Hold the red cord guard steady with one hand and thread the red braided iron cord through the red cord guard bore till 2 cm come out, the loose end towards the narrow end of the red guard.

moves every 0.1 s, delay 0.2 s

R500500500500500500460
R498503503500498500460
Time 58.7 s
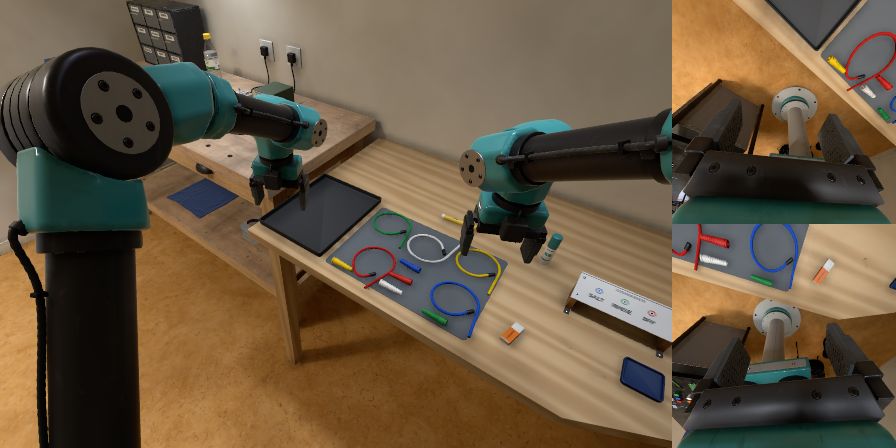C540 R567607363499600500598501482094 L467617412500600501599500483094

R495509508500496500460
R489518516500490500500
R484526524500482500500
R480532529500474500500
R479535531500469500500
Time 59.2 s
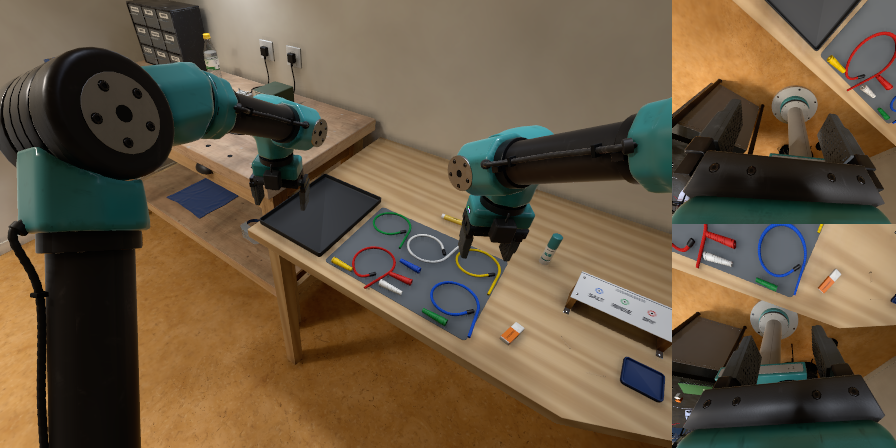C540 R564613368499600500600501494059 L467617412500600501599500483094

R478536533501466499500
R478536533501464500500
R478535532500465500500
R478537532500467500500
R480538529501471500500
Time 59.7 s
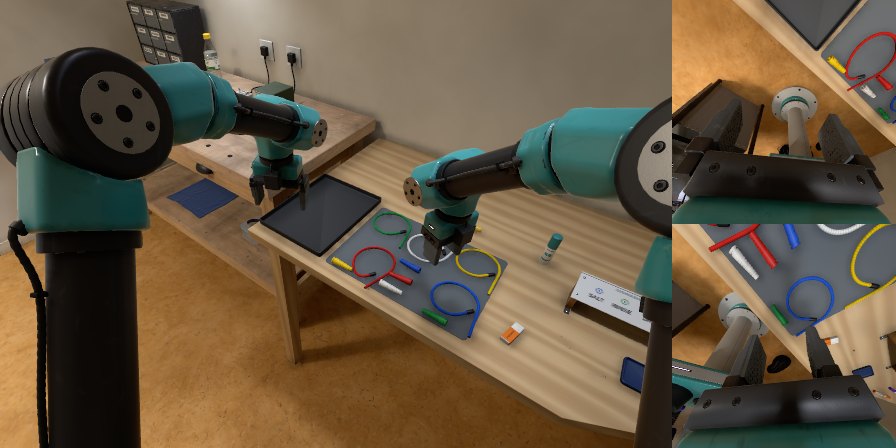C540 R551634387500600499581500559051 L467617412500600501599500483094

R483538526501476500500
R487531520500484500500
R492521512
R496512506501499500500
R499506503
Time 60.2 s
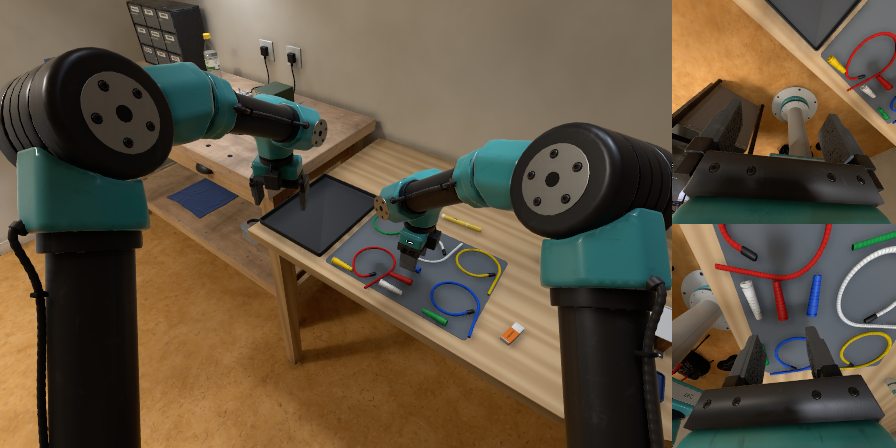C540 R542652400500600499553501585051 L467617412500600501599500483094

hold
hold
R499501500500500500476
R496508500500501500500
R494516500
R493524501500502500500
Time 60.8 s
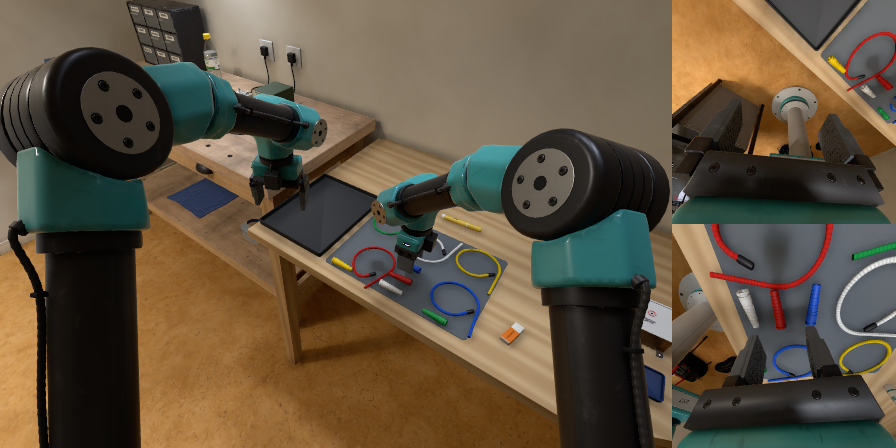C540 R542654401500600500553500585045 L467617412500600501599500483094

R493527501
R495525500500501500500
R498518500
R500510500
R500504500
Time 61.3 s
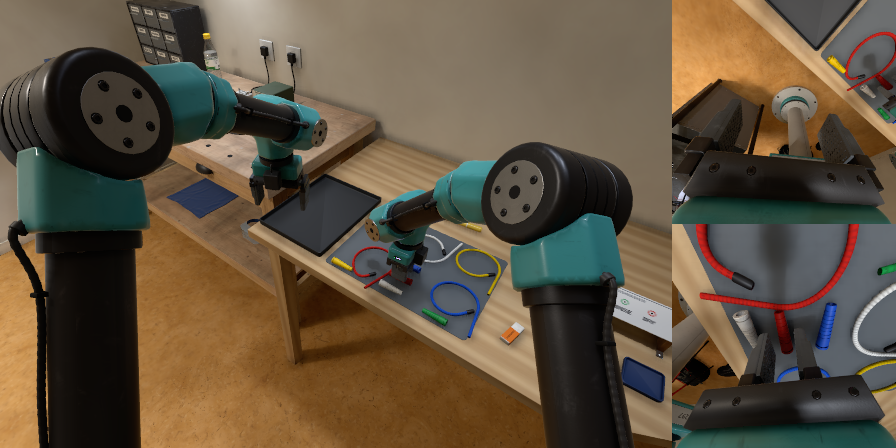C540 R539667401500600500556500583027 L467617412500600501599500483094

hold
hold
hold
R500503501
R500506501500500500486
hold
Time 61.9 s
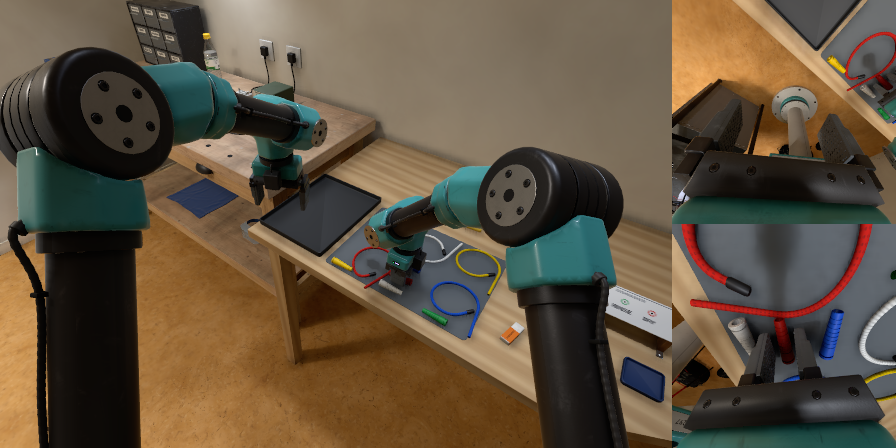C540 R539669401500600500556500583027 L467617412500600501599500483094

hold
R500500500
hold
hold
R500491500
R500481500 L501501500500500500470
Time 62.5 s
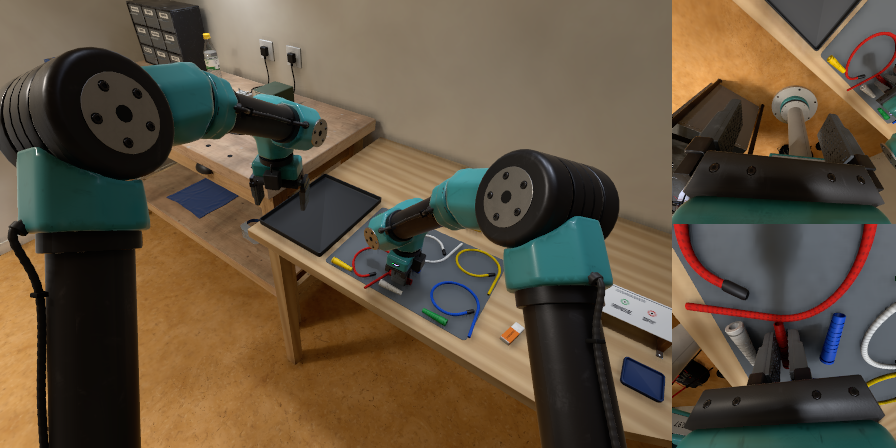C540 R538670401500600500556500583014 L467617412500600501599500483094

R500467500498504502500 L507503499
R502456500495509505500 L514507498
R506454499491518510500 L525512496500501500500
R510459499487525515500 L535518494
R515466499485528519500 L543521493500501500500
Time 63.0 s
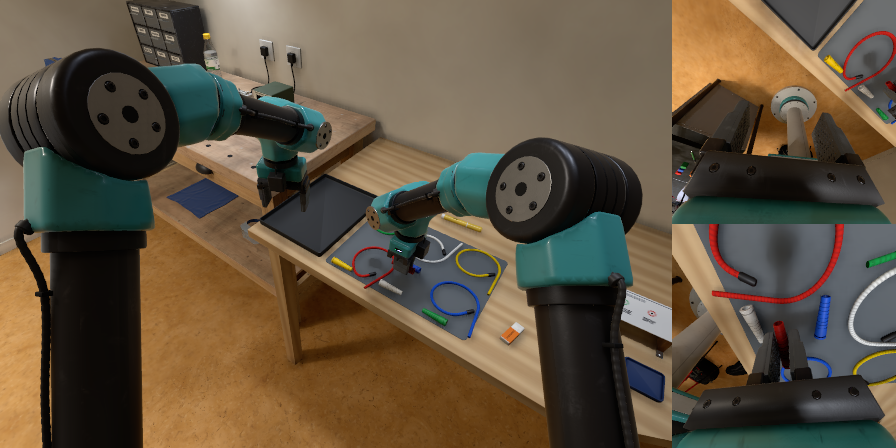C540 R539654401494600495563507577015 L472619411500600501599500483069

R518472500485528522500 L545522493500502500500
R520477501486526524500 L546523492
R522480502488525526500 L546523492500502500500
R525483503490525527500 L546523493500502500500
R526484504493523529500 L546523493500502500500
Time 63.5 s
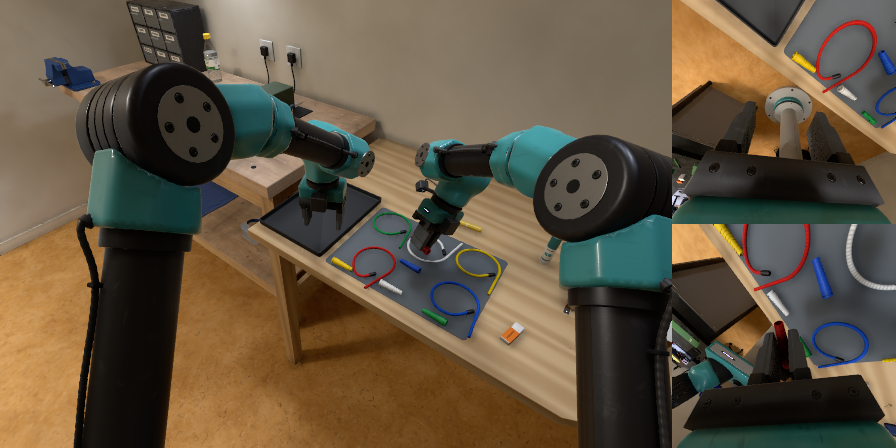C540 R547638401456588483580547536014 L493630408500600500598500480064

R528483505496522531500 L545525493
R531482505498521532500 L543527493500502499500
R534481505501519531500 L538529494
R535481506503517529500 L532529495
R529485505503512521500 L521522496
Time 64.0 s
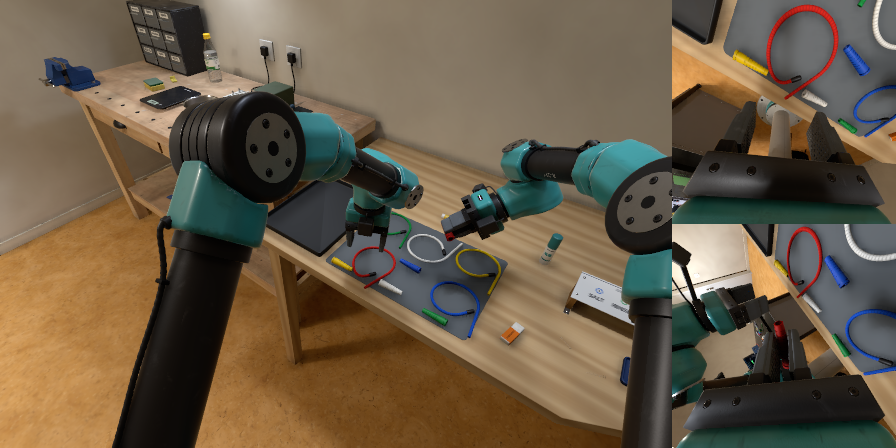C540 R563627403411544506544590498014 L521645404500600500597500476064

R522490503503507513500 L513514498
R511494501502504507500 L506508499
R505499500
L500501500
hold
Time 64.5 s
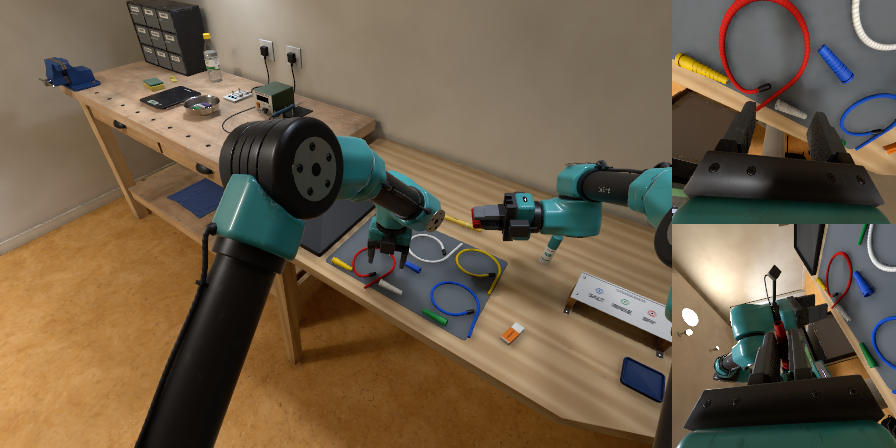C540 R574621405404517523517598497014 L529654402500600500597500476064

L500500500
hold
L501500501500501500460
L503503504502503500460
L506507509504505499460
L511512515507510497462
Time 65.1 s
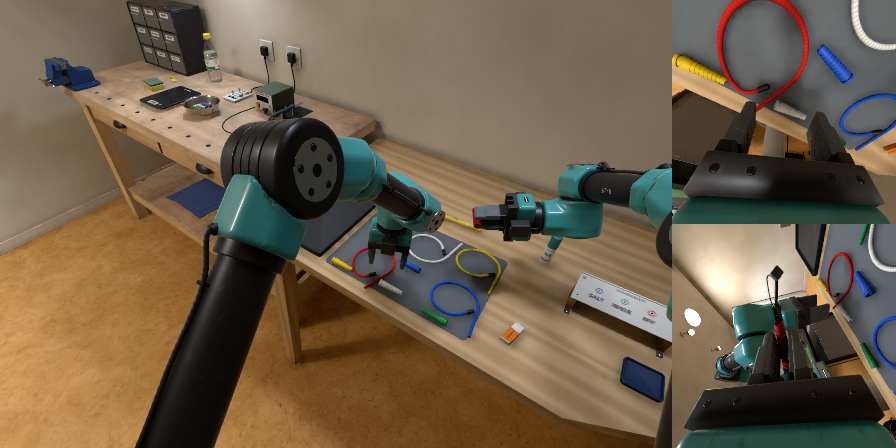C540 R575621405404517523517598497014 L530654403500600500597500476061

L514516519511514495500
L514518518511514495500
L511518514509512496500
L507515508505507498500
L503512503
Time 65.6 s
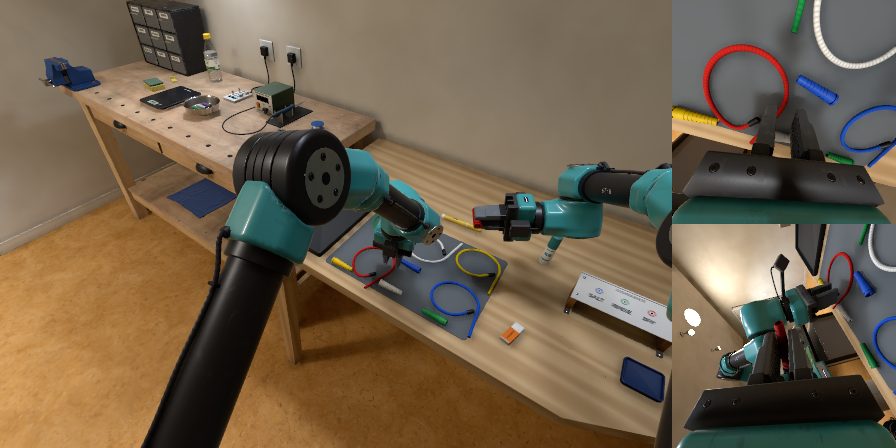C540 R574621405404517523517598497014 L536662411508599515590499456014

L501508501
L500504500
hold
hold
hold
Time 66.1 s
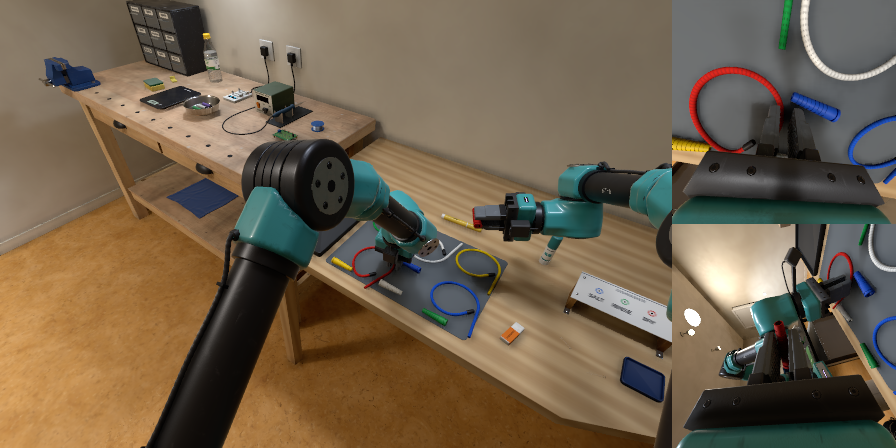C540 R575621405404517523517598497014 L537667413510598518588500452014

L499501501
L498503501
L498505500
L499506500
L500506500
L500505500
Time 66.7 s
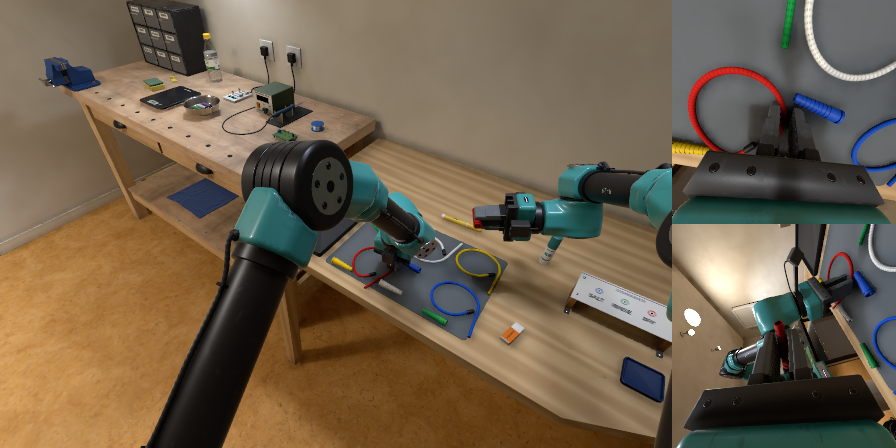C540 R575621405404517523517598497014 L537669413510598518588500452014

L500505500
L500507500
L500500500500500500486
hold
hold
hold
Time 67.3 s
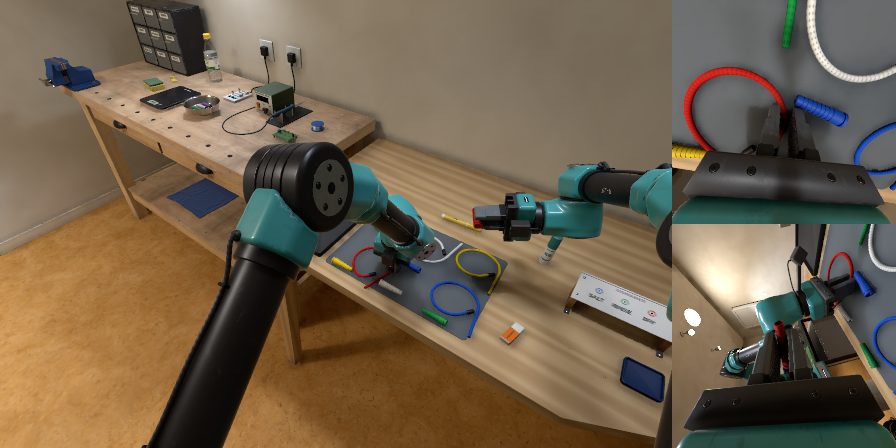C540 R574621405404517523517598497014 L537669413510598518588500452007

hold
hold
L499495501
L498488502
L496479503
L493472504
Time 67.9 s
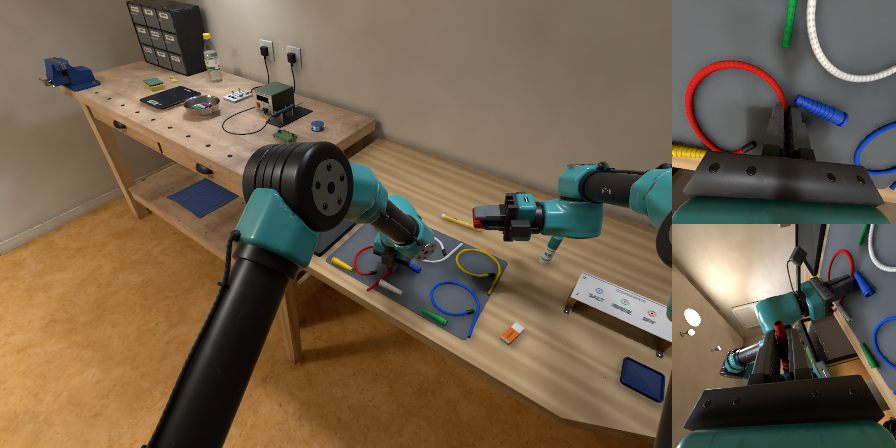C540 R574621405404517523517598497014 L536669413510598518588500452006

L489464506
L486458508500501500500
L485455508500505501500
L486455505501510503500
L496460492502521505500
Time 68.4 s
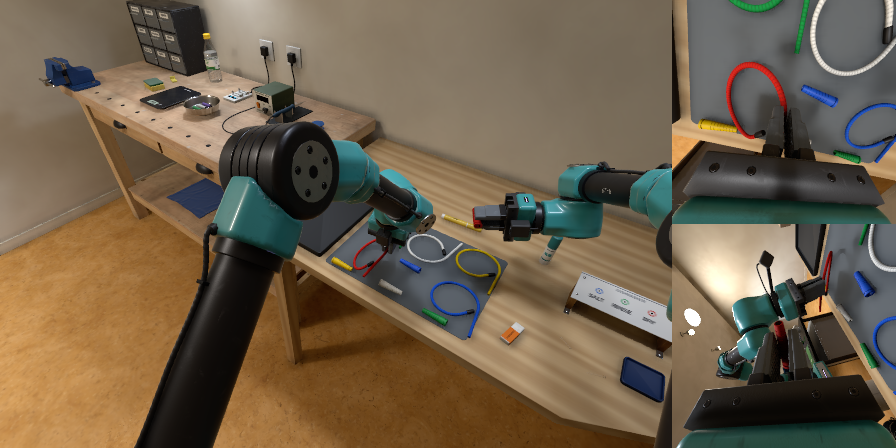C540 R575621405404517523517598497014 L532652416510598518587500451006

L509470479503531506500
L517481472503536507500
L519491472503537508500
L519494472504538508500
L518495474503537507500
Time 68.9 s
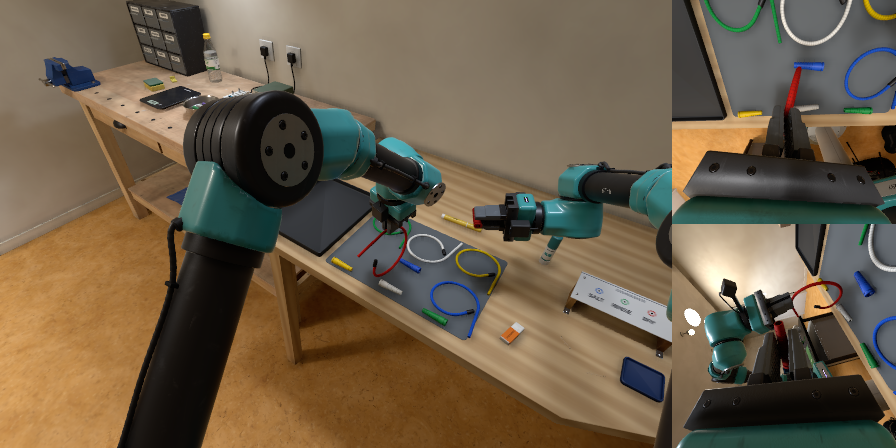C540 R575621405404517523517598497014 L533633408509598518551511415006

L517495475503536507500
L517496476503537508500
L518495476503538508500
L517496477503537508500
L516496476503537508500
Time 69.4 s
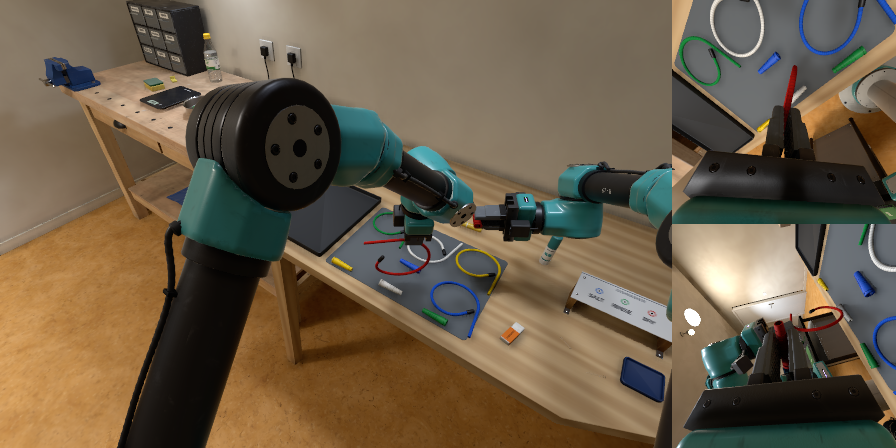C540 R574621405404517523517598497014 L543630394507598519480520404006

L517495476503537508500
L517495476503536508500
L518495475503536508500
L518495474503536508500
L520494473503537508500
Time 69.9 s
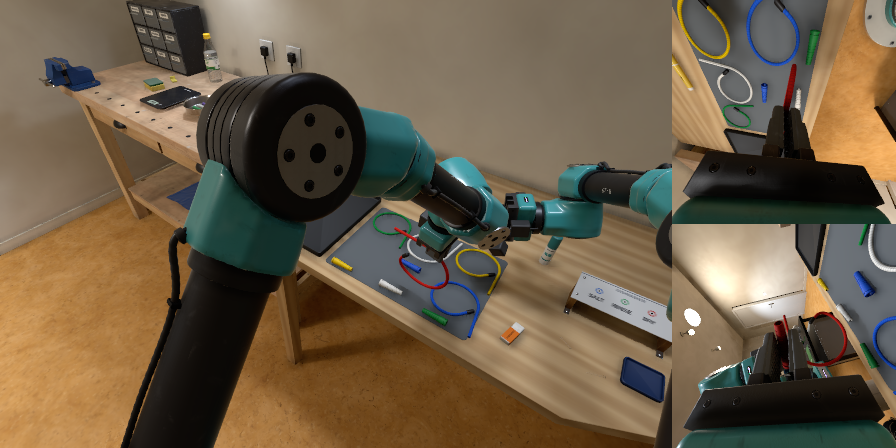C540 R575621405404517523517598497014 L553628380505598520420516442006

L520495473503534508500
L520495474502530507500
L522495480502525506500
L521495489501520505500
L513497500501511503500
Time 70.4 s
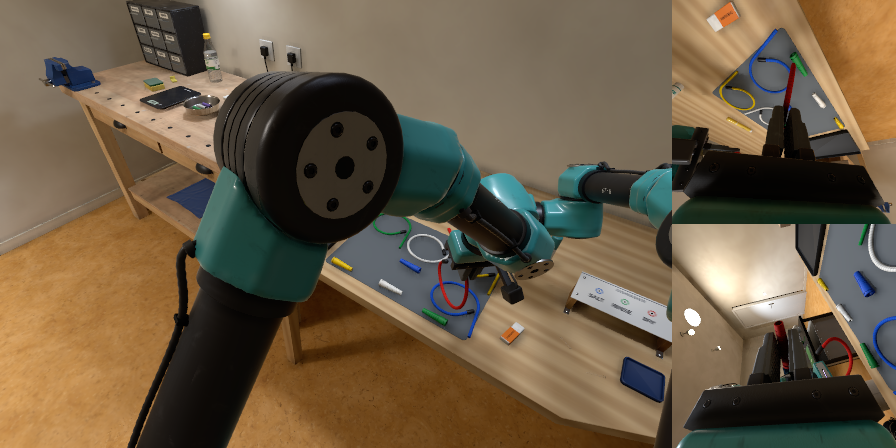C540 R574621405404517523517598497014 L563625367504597523400505497006

L506499507500504501500
L502500507500501500500
L501500504
hold
hold
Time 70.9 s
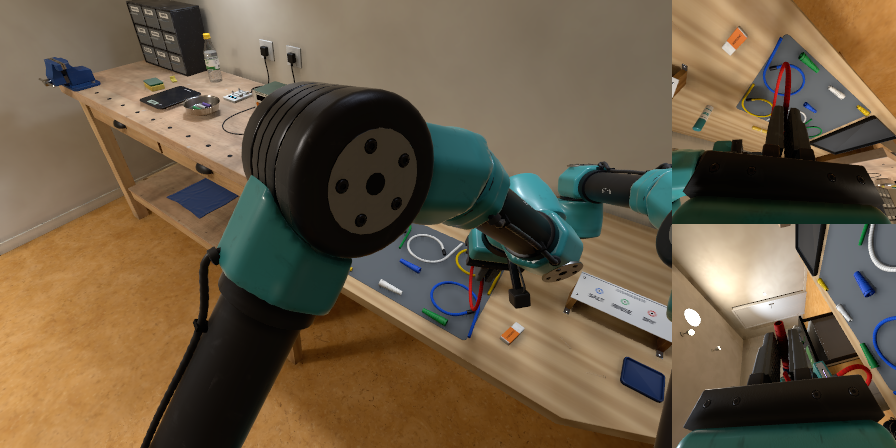C540 R575621405404517523517598497014 L569624366504597523401500517006

hold
hold
hold
hold
hold
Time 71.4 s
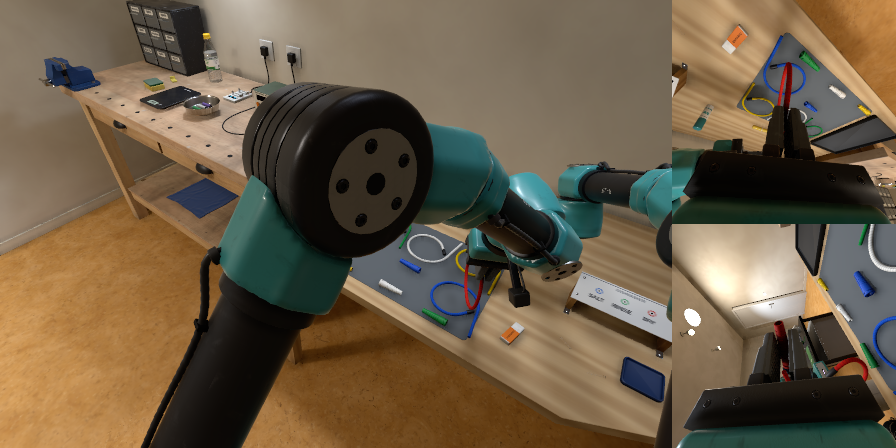C540 R575621405404517523517598497014 L569624367504597523401500517006

hold
L501500501498500501500
L503500501495499501500
L503500501494499501500
L503499501495500501500
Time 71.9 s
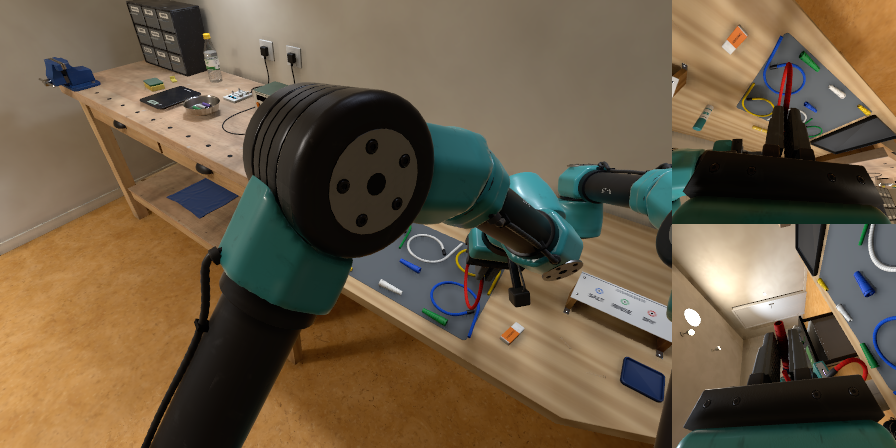C540 R574621405404517523517598497014 L569624367503598521401500517006

hold
L501500500499499500500
L500500500499499500500
hold
hold
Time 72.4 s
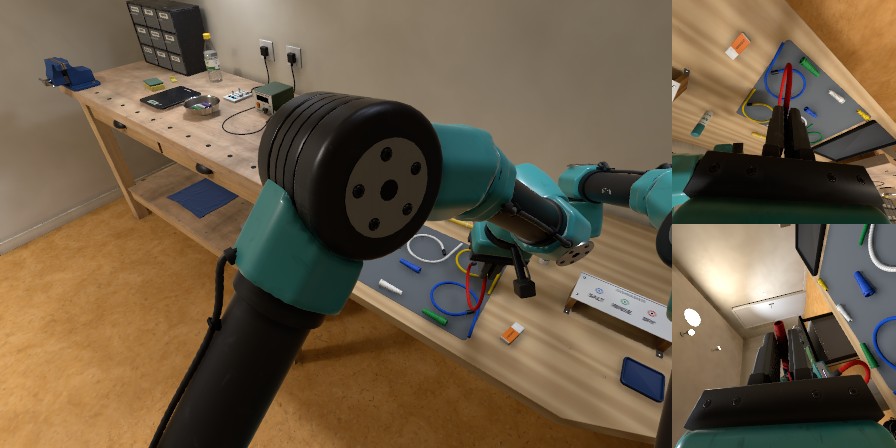C540 R574621405404517523517598497014 L570623367502599515401500516006

hold
hold
L500499503
L500499506
L501500507
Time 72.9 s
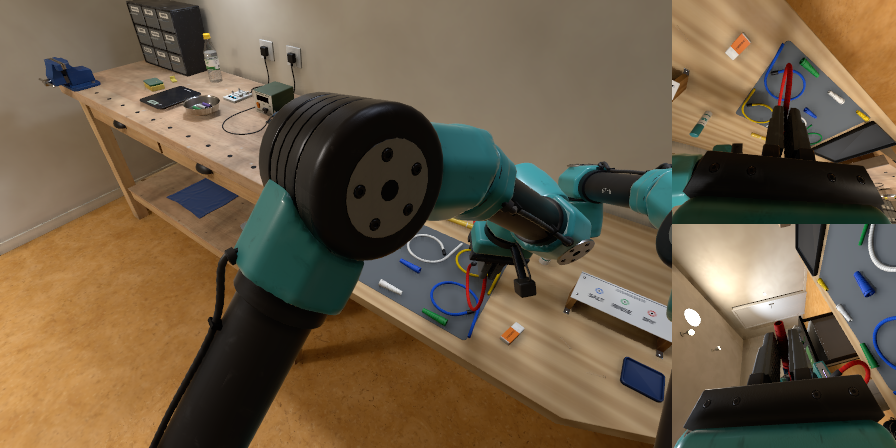C540 R575621405404517523517598497014 L570623368502599515401500516006

L502500507
L501500507
L501500507
L502500509
L502500510
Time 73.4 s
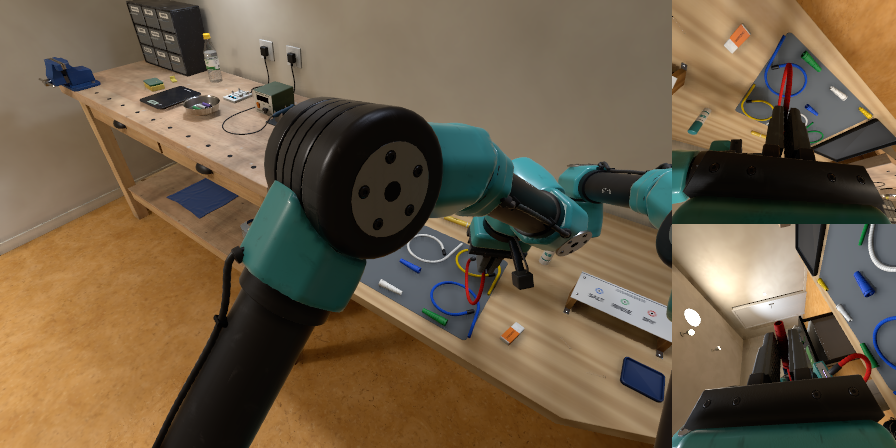C540 R575621405404517523517598497014 L571623371502599514401500516006

L502500513
L503499516
L503500517
L503500517500500500500
L503499517
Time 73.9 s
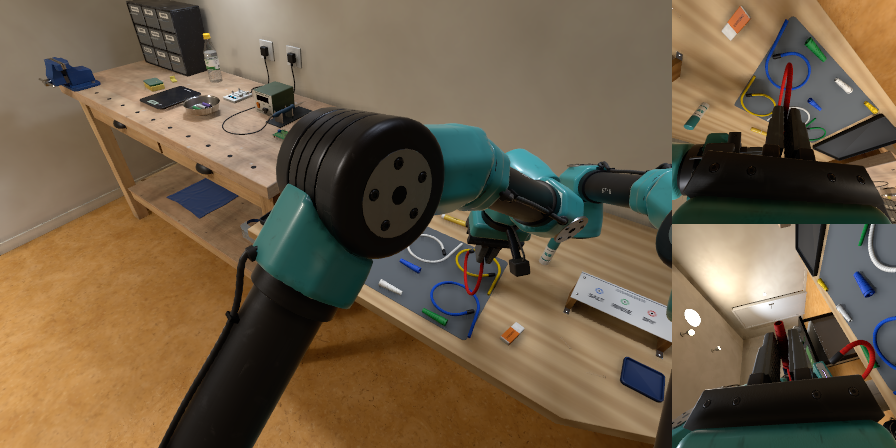C540 R575621405404517523517598497014 L572623379502599514401500516006

L503500517499500500500
L503500518
L503500518
L503499515
L502499512
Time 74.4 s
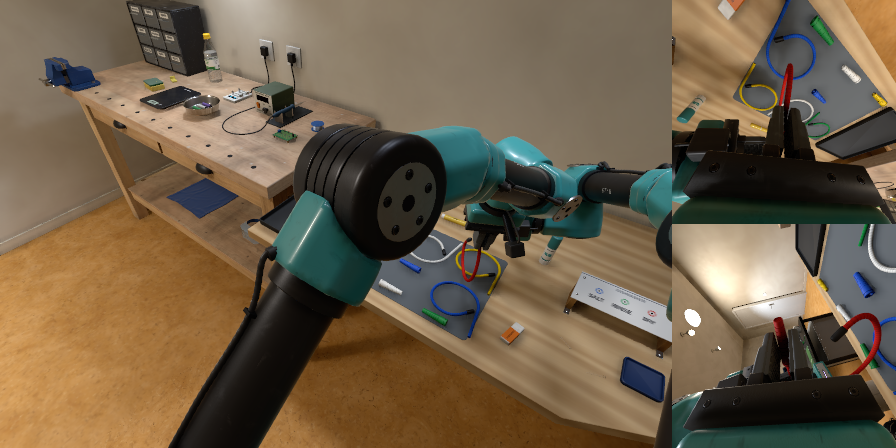C540 R575621405404517523517598497014 L574623388502599513401500516006

L501500508
hold
hold
hold
hold
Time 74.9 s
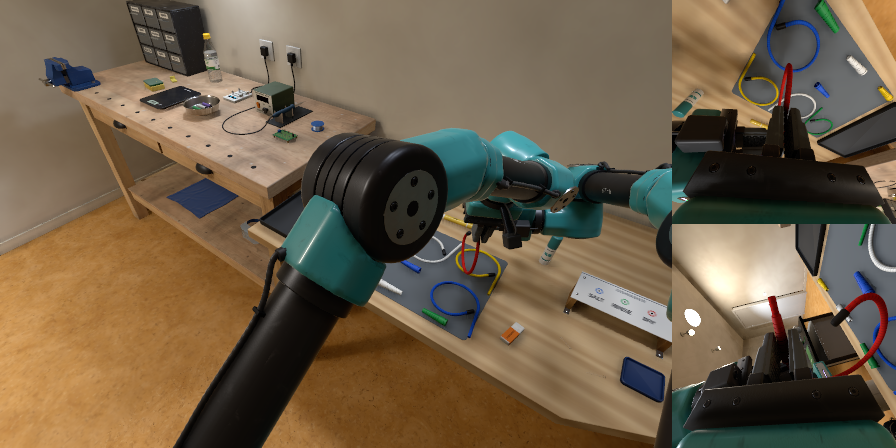C540 R574621405404517523517598497014 L574623391502599513401500516006

hold
hold
L501500502
L501501503
L501501504
L501500504
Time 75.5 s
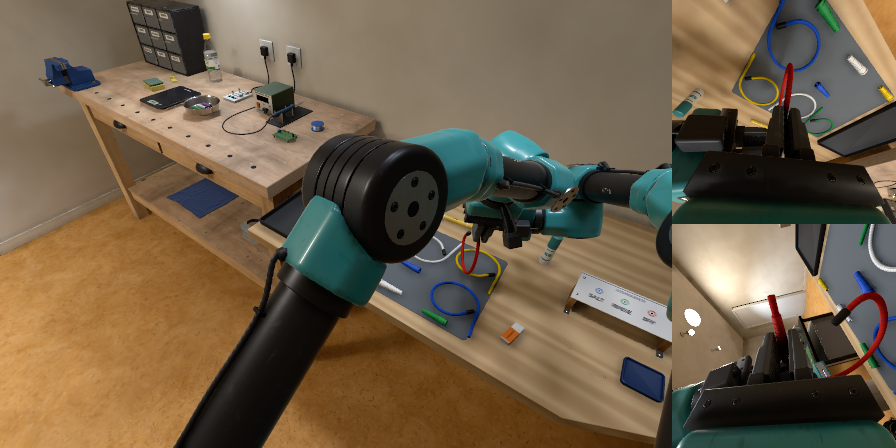C540 R575621405404517523517598497014 L574623392502599513401500516006

hold
L500501502
L500501501500500500500
hold
hold
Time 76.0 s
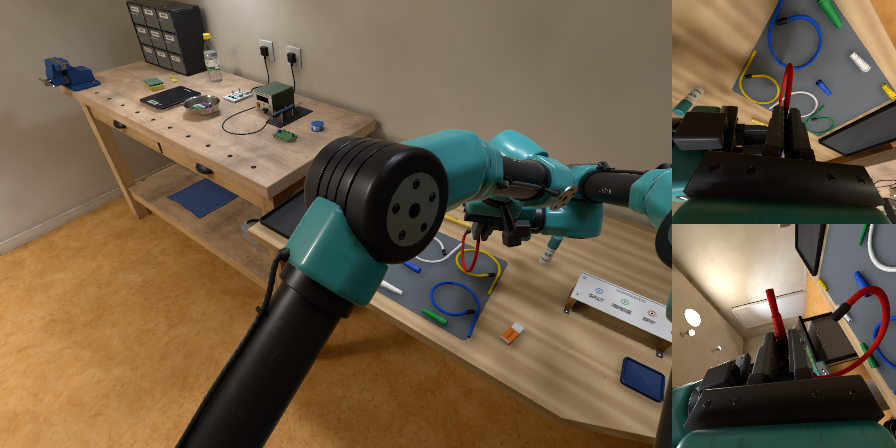C540 R575621405404517523517598497014 L575623393502599514401500516006

hold
hold
hold
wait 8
R500500500500500500518
hold
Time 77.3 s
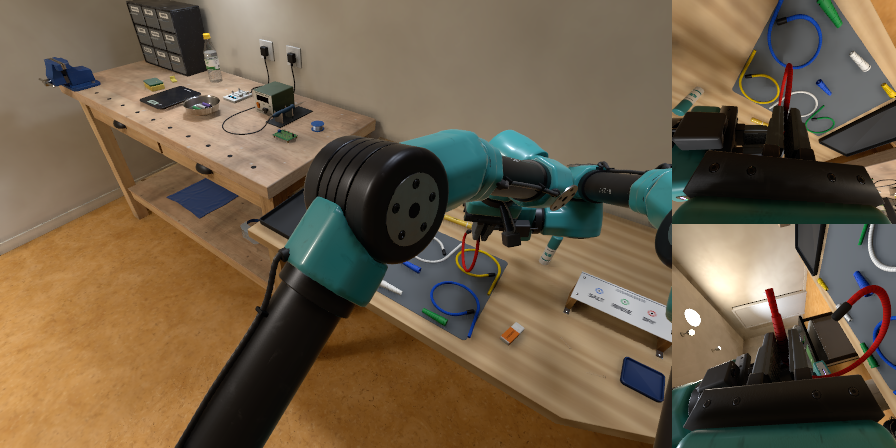C540 R575621405404517522517598497014 L575623393502599514401500516006

hold
hold
R502499499
R509498497
R518496495501500500540 L500500501
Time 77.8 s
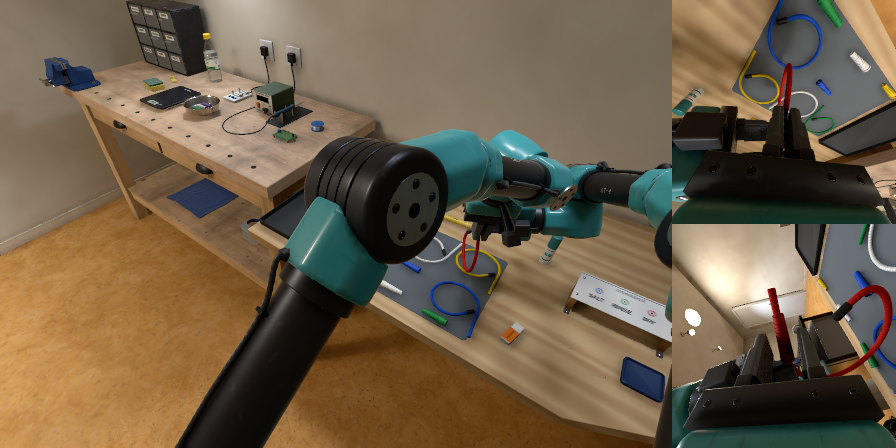C540 R575621405404517522517598497032 L575623393502599514401500516006

R530492495501501500540
R539487496500501500540 L498500501500499500500
R540482499500500500540 L493501504499495500500
R535481503500500500538 L486503509499489500500
R526484503 L479504514498481499500
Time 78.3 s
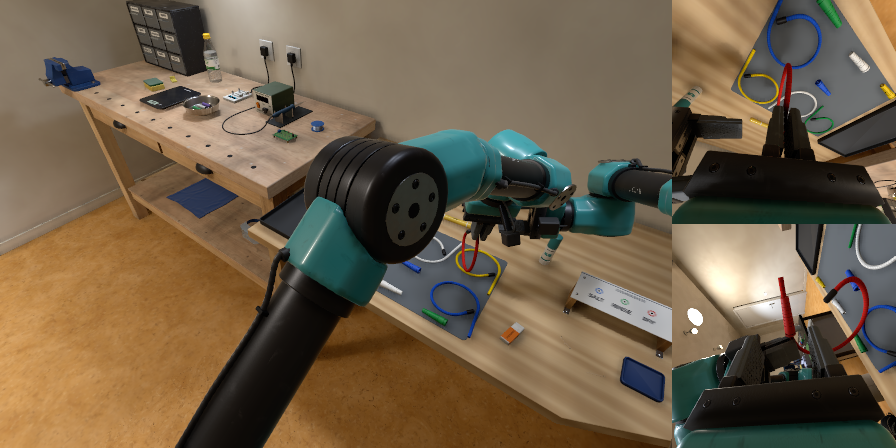C540 R591615403404517523517598497065 L573623394502599513401500513006

R516490502 L474504518498473499500
R506496501 L470505520498467499500
R502499501 L470506519498464499500
L471505519497462500500
R500500500 L473505518497462500500
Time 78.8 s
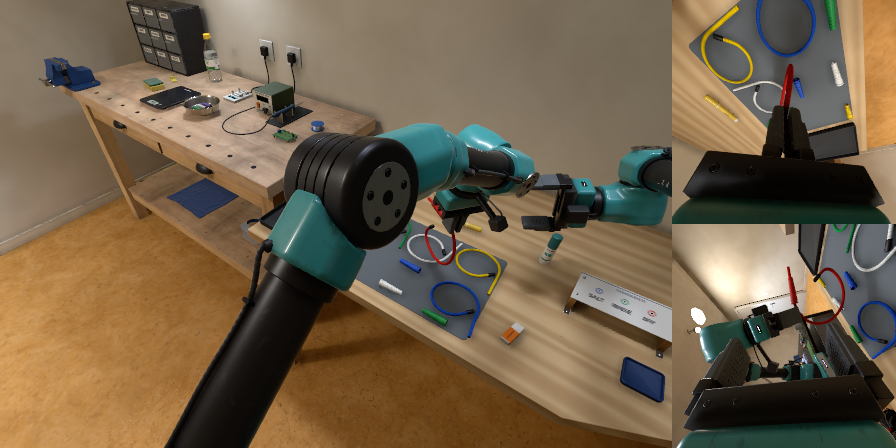C540 R599610404404517523517598497094 L559626404498600509408502460006

L474505517498461500500
L474505516499461501500
L475505516498462502500
L476504516498462502500
L476505516499461502500
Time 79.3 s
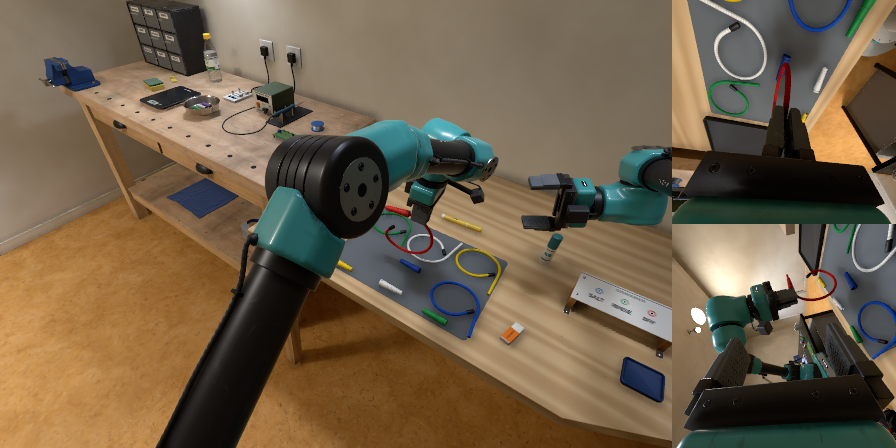C540 R599610404404517523517598497094 L546629412494600502453499412006

L475505516499461503500
L474505516499462503500
L474505517499462503500
L472505518499461504500
L471507519499462505500
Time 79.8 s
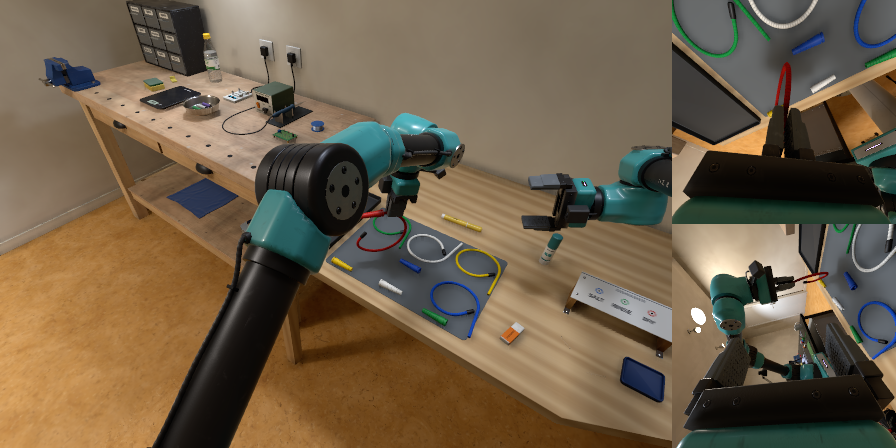C540 R599610404404517523517598497094 L530631422492599493532496405006

L470509520499464505500
L473516518499469505500
L484525510500477503500
L499530500501486502500
L512525491503494499500
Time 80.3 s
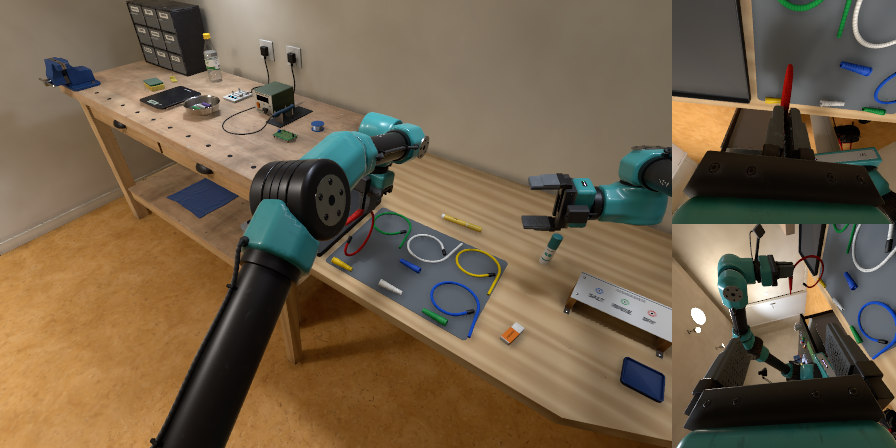C540 R599610404404517523517598497094 L516639431491598485581499442006

L521519485505499497500
L523518484507500495500
L521521486508500494500
L518522489508500494500
L515522491509500494500
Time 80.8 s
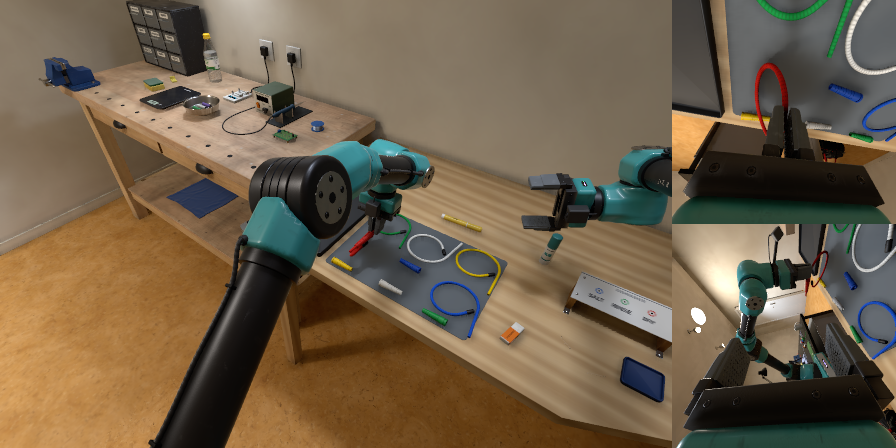C540 R599610405404517523517598497094 L525651425496600493584500446006

L510522493508500495500
L507520495507500495500
L505518497507500495500
L504517498507500495500
L503516499506500496500
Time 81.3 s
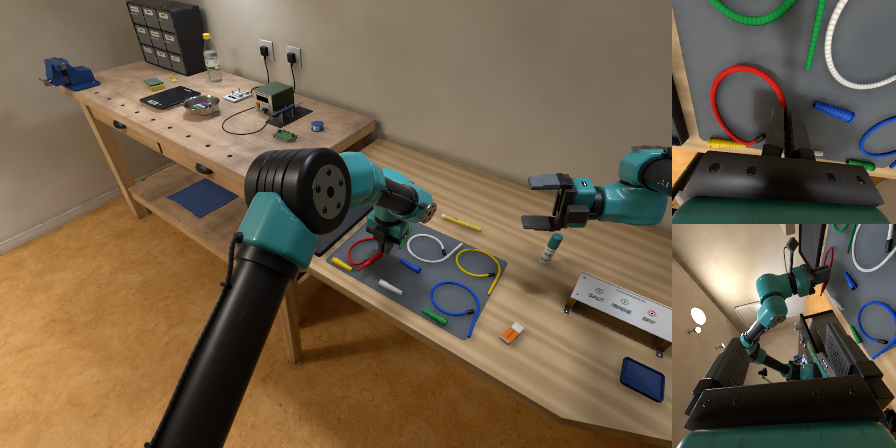C540 R599610404404517523517598497094 L532662421506599509584500446006

L502512499505500497500
L501506499
hold
hold
L500500500500500500511
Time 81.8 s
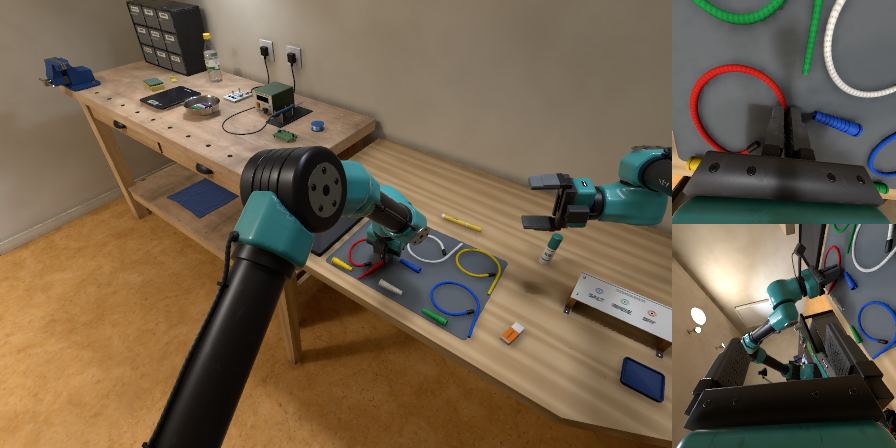C540 R599610404404517523517598497094 L533669420511598517584500446006

hold
hold
hold
hold
L500495500
L500488500500500500540
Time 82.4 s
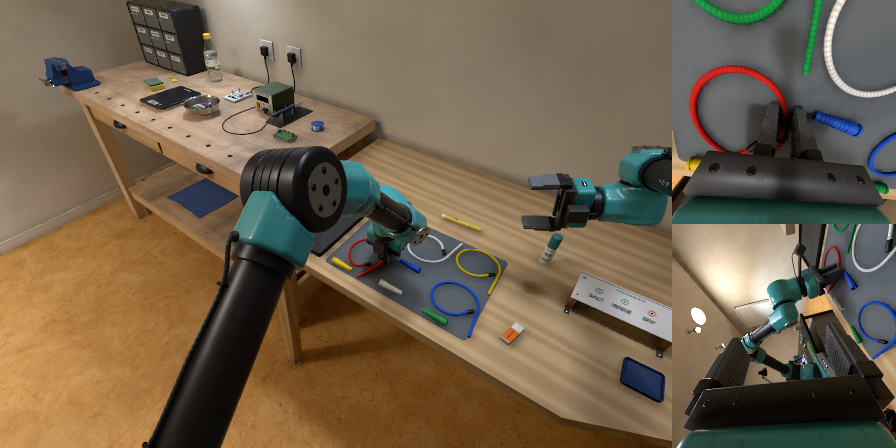C540 R599610404404517523517598497094 L533669420511598517584500446017

L497478499499500501540
L493468496497500502540
L484462490495500503540
L474463483492500505540
L469467479491500506540
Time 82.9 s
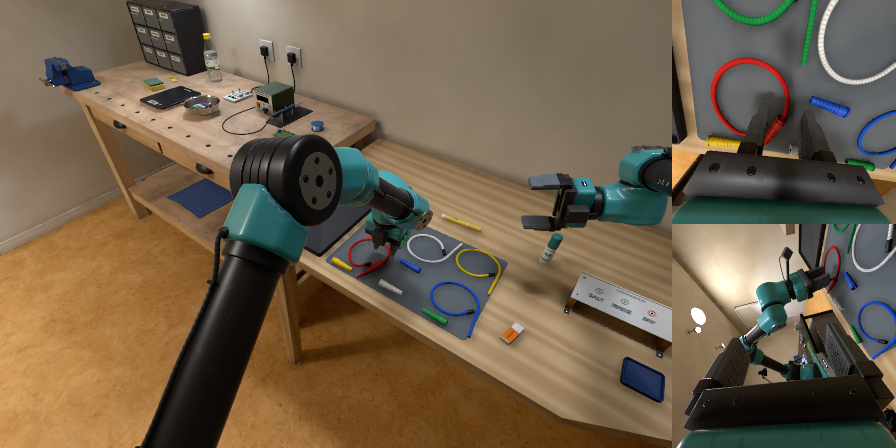C540 R599610404404517523517598497094 L529655418508599513584500446046

L470470480491500506539
L476478484493500504500
L484485489496500502500
L491492494498500502500
L496497497
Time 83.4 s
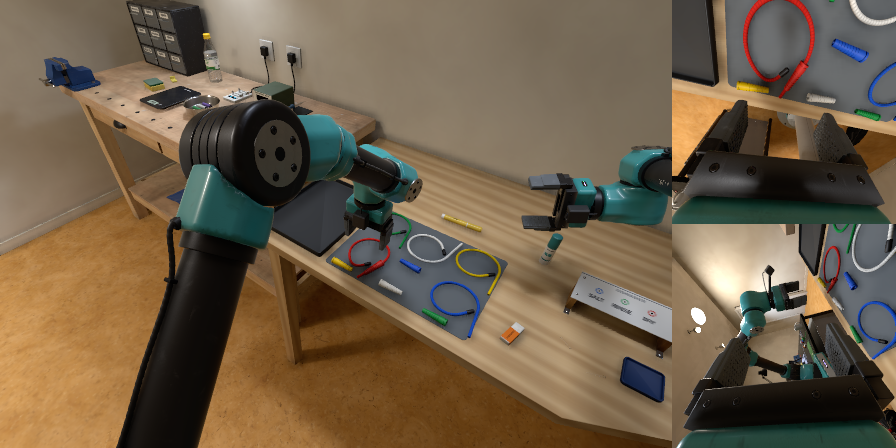C540 R599610404404517523517598497094 L516641409501600501584500446091

L498499499
hold
hold
hold
hold
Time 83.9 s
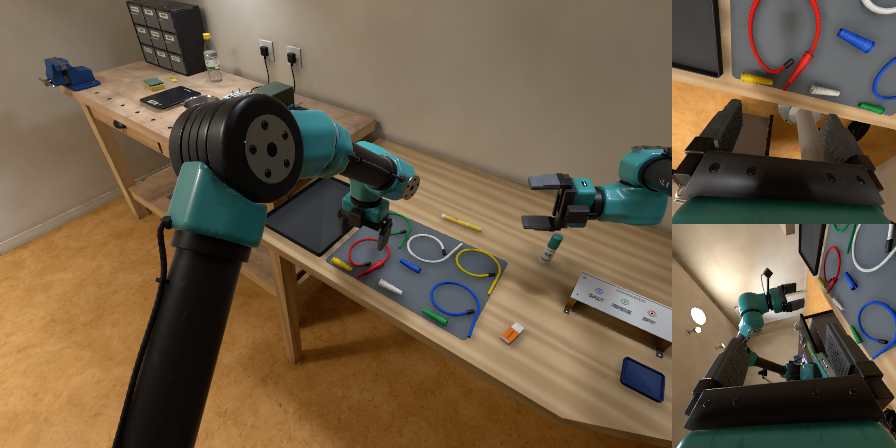C540 R599610404404517523517598497094 L514640408500600500584500446094

hold
hold
hold
hold
hold
